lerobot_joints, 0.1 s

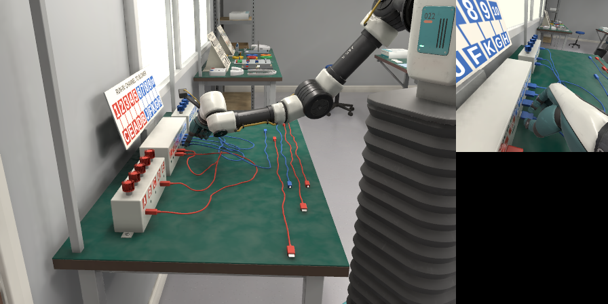R joints 27 23 56 -28 -79 132, 493 -580 51, 42 -31 -85, -59 -81 1, 4, tips 14 32 125, 16 58 126, 7 45 63, -10 43 56, -22 42 51. Torso joints 387. Base. Camera 953 681 507, -41 -84 -35, -90 44 -1
{"j1.pos": 27.4, "j2.pos": 22.6, "j3.pos": 56.3, "j4.pos": -27.6, "j5.pos": -78.6, "j6.pos": 131.7, "grip.pos": 4, "thumb_x.pos": 14.3, "thumb_y.pos": 32.3, "thumb_z.pos": 124.7, "index_x.pos": 15.7, "index_y.pos": 57.9, "index_z.pos": 126.0, "middle_x.pos": 6.7, "middle_y.pos": 45.2, "middle_z.pos": 62.7, "ring_x.pos": -10.1, "ring_y.pos": 42.8, "ring_z.pos": 55.9, "little_x.pos": -21.9, "little_y.pos": 41.5, "little_z.pos": 50.8, "t1.pos": 387.3, "forward.pos": 0.0, "left.pos": 0.0, "turn_left.pos": 0.0}

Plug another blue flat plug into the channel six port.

{"j1.pos": 27.7, "j2.pos": 22.6, "j3.pos": 55.7, "j4.pos": -27.7, "j5.pos": -78.2, "j6.pos": 131.7, "grip.pos": 0, "thumb_x.pos": 19.3, "thumb_y.pos": 51.4, "thumb_z.pos": 118.2, "index_x.pos": 19.3, "index_y.pos": 39.0, "index_z.pos": 118.5, "middle_x.pos": 6.7, "middle_y.pos": 45.3, "middle_z.pos": 62.7, "ring_x.pos": -10.2, "ring_y.pos": 43.0, "ring_z.pos": 55.8, "little_x.pos": -21.5, "little_y.pos": 41.5, "little_z.pos": 50.7, "t1.pos": 387.2, "forward.pos": 0.1, "left.pos": 0.0, "turn_left.pos": 0.0}
